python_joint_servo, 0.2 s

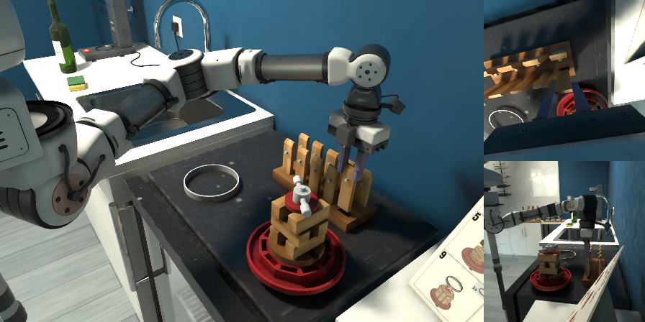R joints -25 99 83 88 82 97 122, 760 -193 143, 0 0 -100, -12 -99 0, 29. Torso joints 656. Base. Camera 175 -510 568, 56 63 -54, 75 -67 0
arm.servo_j([-0.428, 1.719, 1.442, 1.543, 1.424, 1.700, 2.133])
arm.gripper.move(0.029)
torso.move(0.656)
base.move(0.000, 0.000, 0.000)

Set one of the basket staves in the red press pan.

arm.servo_j([-0.519, 1.734, 1.405, 1.669, 1.389, 1.716, 2.089])
arm.gripper.move(0.018)
